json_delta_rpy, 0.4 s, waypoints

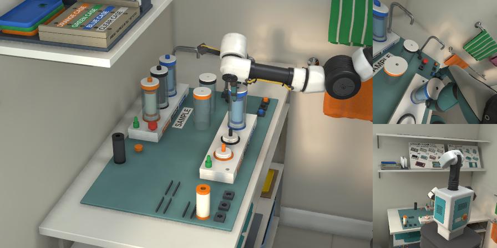R 506 -435 985, 0 0 -100, -42 -91 0, 50, tips 15 14 124, 24 78 126, 6 79 126, -10 41 57, -22 41 52. Base. Camera 745 1261 1889, -4 -86 -51, -100 5 -1

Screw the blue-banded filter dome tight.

{"arm": {"position": {"x": -0.1, "y": 0.2, "z": 0.7}, "rotation": {"roll": 0.0, "pitch": 0.0, "yaw": -18.6}, "grip": 0.36, "thumb": {"thumb_x": 2.5, "thumb_y": 28.4, "thumb_z": -6.0}, "index": {"index_x": -1.2, "index_y": -15.5, "index_z": -3.0}, "middle": {"middle_x": -1.0, "middle_y": -15.1, "middle_z": -4.0}, "ring": {"ring_x": 0.0, "ring_y": 1.0, "ring_z": -0.6}, "little": {"little_x": 0.1, "little_y": 0.8, "little_z": -0.8}}, "base": {"forward": -0.1, "left": 0.1, "turn_left": 0.0}}
